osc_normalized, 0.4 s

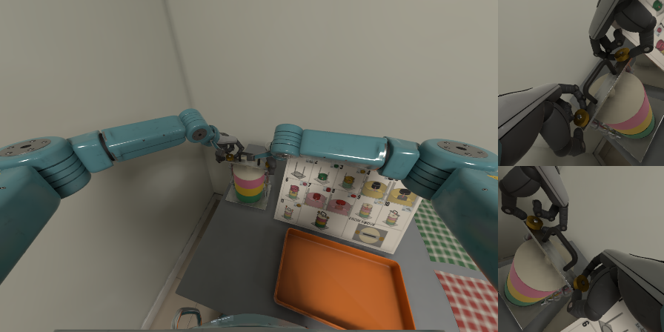R 549 -75 194, 0 0 -100, 100 -2 0, 13, tips 17 27 107, 18 65 108, 6 45 64. L 592 74 191, 0 0 -100, -83 56 0, 11, tips 3 -28 107, 31 -65 108, 6 -44 72. Base. Head 0 46. Camera 134 0 629, 69 0 -72, 0 -100 0

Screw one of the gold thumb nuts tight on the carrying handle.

[0.000, 0.000, 0.000, 0.000, 0.000, 0.000, 1.00, 0.000, 0.000, 0.000, 0.000, 0.000, 0.000, 0.000, 0.000, 0.000, 0.000, 0.000, 0.000, 0.000, 0.000, 0.000, 0.61, 0.100, 0.016, 0.001, -0.091, -0.025, 0.001, 0.000, 0.000, 0.000, 0.000, 0.000, 0.000, 0.000, 0.000]
